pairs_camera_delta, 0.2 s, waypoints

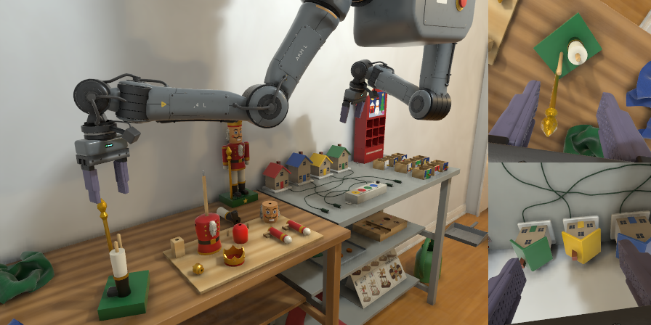R 463 -198 1430, -5 86 51, -78 29 -56, 94. L -297 66 726, 4 97 25, -58 23 -78, 58. Base. Camera 520, -5 -96 -27

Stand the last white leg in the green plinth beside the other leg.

R: position x=+0 y=+0 z=+0 | L: position x=-3 y=-8 z=+26 rotation rx=+0.4 ry=+7.7 rz=+2.1
